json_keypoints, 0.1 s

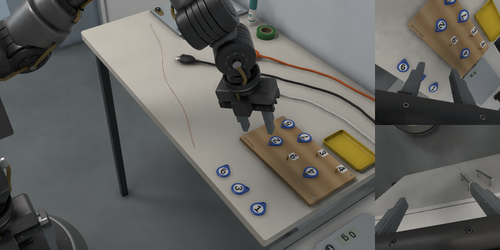R 504 85 118, 0 0 -100, 0 100 0, 110. L 482 603 133, 13 29 -95, 83 50 26, 44. Camera 954 127 755, -61 39 -69, 54 84 -1
{"right": {"points": [504.0, 85.4, 238.1, 504.1, 20.3, 118.2, 504.1, 150.3, 118.1]}, "left": {"points": [467.2, 568.1, 246.7, 508.7, 618.9, 141.3, 455.7, 587.2, 124.6]}}

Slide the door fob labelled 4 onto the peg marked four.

{"right": {"points": [504.3, 85.1, 237.9, 504.2, 20.0, 117.9, 504.3, 150.0, 117.9]}, "left": {"points": [493.1, 585.3, 219.5, 546.1, 637.7, 120.1, 484.8, 629.8, 103.8]}}
